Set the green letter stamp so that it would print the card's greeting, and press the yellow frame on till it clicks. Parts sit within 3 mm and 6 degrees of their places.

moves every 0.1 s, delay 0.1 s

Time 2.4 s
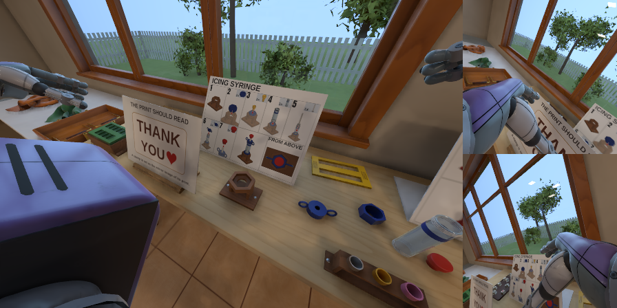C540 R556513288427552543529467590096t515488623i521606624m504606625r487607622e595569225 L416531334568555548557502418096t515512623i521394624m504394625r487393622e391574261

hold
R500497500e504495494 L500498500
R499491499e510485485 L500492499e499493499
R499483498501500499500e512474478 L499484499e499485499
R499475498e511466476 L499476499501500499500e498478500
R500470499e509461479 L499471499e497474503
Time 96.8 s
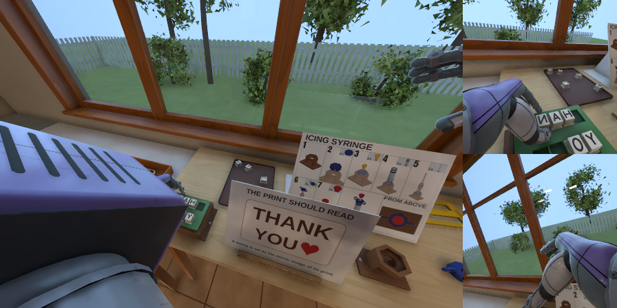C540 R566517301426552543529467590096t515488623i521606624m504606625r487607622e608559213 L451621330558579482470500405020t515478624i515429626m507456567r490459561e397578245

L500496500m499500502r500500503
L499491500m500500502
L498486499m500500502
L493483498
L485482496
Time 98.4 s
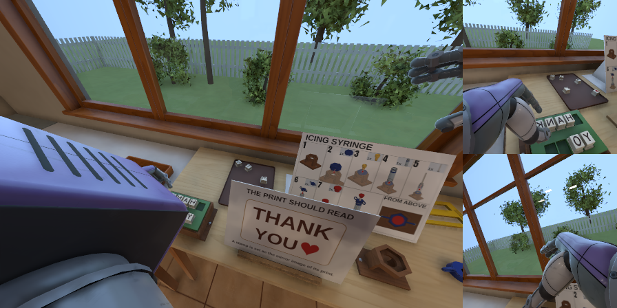C540 R566517301426552543529467590096t515488623i521606624m504606625r487607622e608559213 L443608329558579482469501405019t515477624i515429626m506457574r490460566e394572242

L537499530510507496500
L540505534511507495500
L541507535511508495500
L541509535509508495500
L540508536506509496500
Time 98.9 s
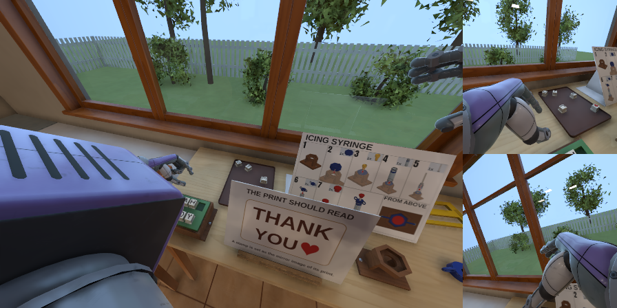C540 R566517301427552543529467590096t515488623i521606624m504606625r487607622e608559213 L460608343562577488459519411019t515477624i515429626m506457574r490460566e397581258

L540506538503511498500
L539506539500513500500
L537510538498514501500
L537513537498513503500
L541512536498512505500
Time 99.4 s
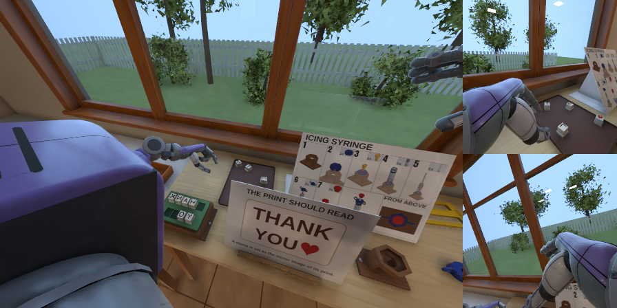C540 R566517301427553543529467590096t515488623i521606624m504606625r487607622e608559213 L481612362561576477442523422019t515477624i515429626m506457574r490460566e408584287

L544508534498510509500
L546505531498509512500
L545503529498507514500
L541505526499506514500
L533508521500505512500
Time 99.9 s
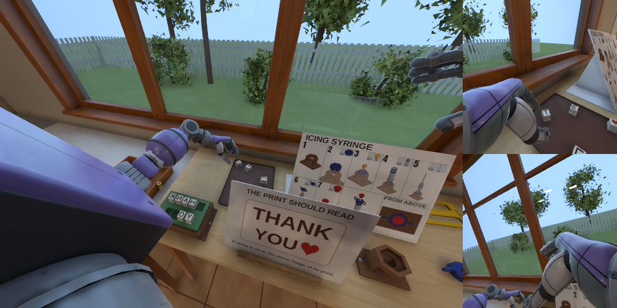C540 R566517301427553543529467590096t515488623i521606624m504606625r487607622e608559213 L502616378543582463426510434019t515477624i515429626m506457574r490460566e433579314

L521511512500503508500
L509511505500501504500
hold
L500502501
hold
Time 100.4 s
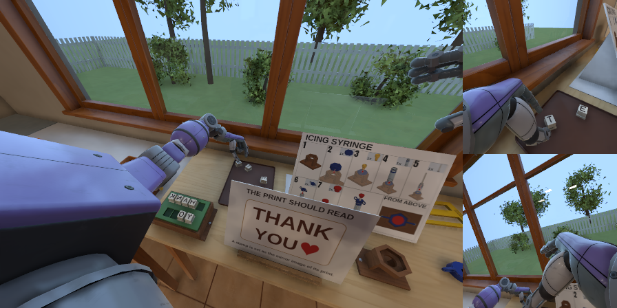C540 R566517301426552543529467590096t515488623i521606624m504606625r487607622e608559213 L511621384531586460422499438019t515477624i515429626m506457574r490460566e449574322

hold
L511505498
L519510495
L522518494500499500500
L516522496
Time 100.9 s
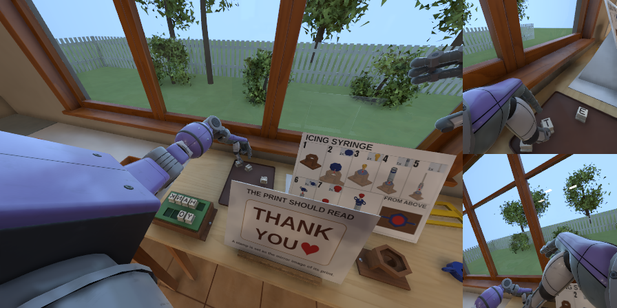C540 R566517301426552543529467590096t515488623i521606624m504606625r487607622e608559213 L516623383531587461422500437019t515477624i515429626m506457574r490460566e451575322

L510522498
L504516500
L500512500
L500508500
L500505500
